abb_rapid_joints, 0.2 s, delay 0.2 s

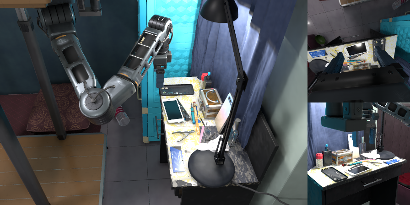R joints 70 67 -75 131 81 -116 55, 690 -96 175, 0 0 -100, 0 100 0, 94. Torso joints 241. Camera 603 -993 864, 5 73 -68, 100 -7 1
MoveAbsJ [70.5,67.0,-75.3,131.0,80.7,-115.5,55.2], vmax, fine, tool0;
g_MoveTo 94.0;
Set_torso [241.4];

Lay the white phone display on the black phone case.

MoveAbsJ [71.3,70.3,-78.6,130.1,81.2,-111.0,49.8], vmax, fine, tool0;
